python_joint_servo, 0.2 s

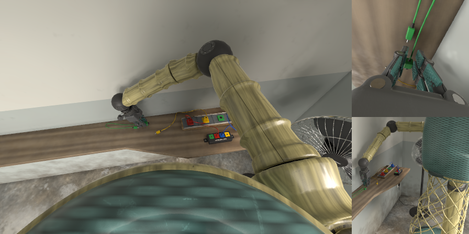R joints 90 -8 55 82 88 70 0, 651 219 42, 12 -26 -96, 99 5 11, 21. Torso joints 810. Head 1 55. Camera 124 2 848, 58 1 -81, 2 -100 0
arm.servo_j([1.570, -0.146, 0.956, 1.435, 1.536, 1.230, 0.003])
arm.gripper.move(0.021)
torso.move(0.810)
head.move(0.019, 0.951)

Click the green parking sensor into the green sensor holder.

arm.servo_j([1.639, -0.104, 1.009, 1.532, 1.600, 1.272, 0.018])
arm.gripper.move(0.000)
head.move(0.022, 0.950)
